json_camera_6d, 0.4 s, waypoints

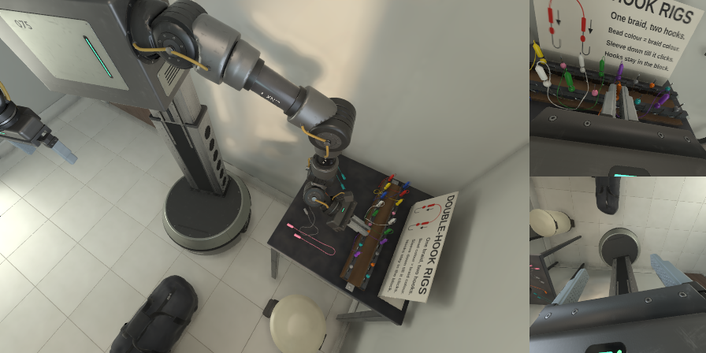R -519 -55 623, 3 49 87, -97 -21 15, 110. L 334 179 859, 81 58 2, -53 74 -41, 8. Base. Camera 1689, -3 -49 -87
{"right": {"position": [-0.519, -0.055, 0.623], "rotation": [-0.250, 0.845, -0.472, -0.968, -0.205, 0.146], "gripper": 0.110}, "left": {"position": [0.334, 0.179, 0.859], "rotation": [0.253, -0.322, -0.912, -0.527, 0.745, -0.409], "gripper": 0.008}, "base": [0.000, 0.000, 0.000]}

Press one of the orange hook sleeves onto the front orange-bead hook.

{"right": {"position": [-0.519, -0.055, 0.622], "rotation": [-0.251, 0.845, -0.472, -0.968, -0.205, 0.146], "gripper": 0.110}, "left": {"position": [0.332, 0.179, 0.858], "rotation": [0.266, -0.311, -0.912, -0.531, 0.742, -0.408], "gripper": 0.005}, "base": [0.000, 0.000, 0.000]}
